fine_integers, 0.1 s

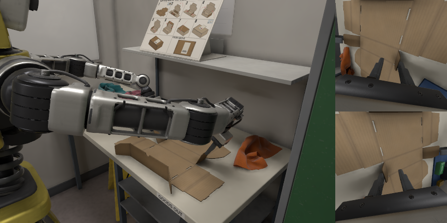R 566 -175 82, -2 48 -88, -4 88 48, 40. L 555 79 82, 4 -48 -88, -4 88 -48, 40. Base. Camera -51 -666 550, 61 69 -39, 75 -66 0
56618,-17526,8151,626,-30386,-7696,4041,55531,7889,8198,-727,30175,-7727,4042,0,0,0

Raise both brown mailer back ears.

56477,-15105,6735,731,-30203,-8059,3541,55483,5508,6685,-649,30233,-8084,3542,18,5,2
